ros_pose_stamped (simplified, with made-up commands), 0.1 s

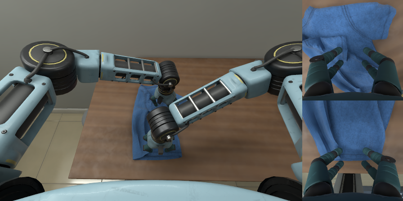R 262 -29 57, 0 0 -100, 2 -100 0, 46, tips 19 -31 131, 19 31 131, -19 30 131, -19 -31 131. L 447 -60 58, 8 -3 -100, -57 -82 -2, 47, tips 19 32 131, 19 -32 131, -19 -32 131, -19 32 131. Base. Head 0 57. Camera 124 0 604, 54 0 -84, 0 -100 0
right_pose: {position: {x: 0.2621, y: -0.0295, z: 0.0566}, orientation: {x: 1.000, y: 0.008, z: 0.001, w: 0.000}}
right_gripper: {position: 0.0456}
right_thumb: {thumb_x: 0.0186, thumb_y: -0.0309, thumb_z: 0.1311}
right_index: {index_x: 0.0186, index_y: 0.0309, index_z: 0.1309}
right_middle: {middle_x: -0.0186, middle_y: 0.0304, middle_z: 0.1310}
right_ring: {ring_x: -0.0186, ring_y: -0.0309, ring_z: 0.1309}
left_pose: {position: {x: 0.4470, y: -0.0603, z: 0.0581}, orientation: {x: 0.953, y: -0.299, z: 0.041, w: 0.003}}
left_gripper: {position: 0.0473}
left_thumb: {thumb_x: 0.0185, thumb_y: 0.0319, thumb_z: 0.1310}
left_index: {index_x: 0.0186, index_y: -0.0316, index_z: 0.1311}
left_middle: {middle_x: -0.0186, middle_y: -0.0316, middle_z: 0.1313}
left_ring: {ring_x: -0.0186, ring_y: 0.0317, ring_z: 0.1312}
base: {forward: 0.0000, left: 0.0000, turn_left: 0.000}
head: {pan: -0.001, tilt: 1.001}

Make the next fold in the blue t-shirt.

right_pose: {position: {x: 0.2641, y: -0.0627, z: 0.0663}, orientation: {x: 1.000, y: -0.005, z: 0.000, w: 0.000}}
right_gripper: {position: 0.0438}
right_thumb: {thumb_x: 0.0186, thumb_y: -0.0305, thumb_z: 0.1311}
right_index: {index_x: 0.0186, index_y: 0.0306, index_z: 0.1309}
right_middle: {middle_x: -0.0186, middle_y: 0.0296, middle_z: 0.1310}
right_ring: {ring_x: -0.0186, ring_y: -0.0305, ring_z: 0.1309}
left_pose: {position: {x: 0.4398, y: -0.0445, z: 0.0675}, orientation: {x: 0.959, y: -0.282, z: 0.026, w: 0.002}}
left_gripper: {position: 0.0417}
left_thumb: {thumb_x: 0.0185, thumb_y: 0.0309, thumb_z: 0.1311}
left_index: {index_x: 0.0186, index_y: -0.0306, index_z: 0.1311}
left_middle: {middle_x: -0.0186, middle_y: -0.0306, middle_z: 0.1313}
left_ring: {ring_x: -0.0186, ring_y: 0.0308, ring_z: 0.1312}
head: {pan: -0.002, tilt: 1.002}
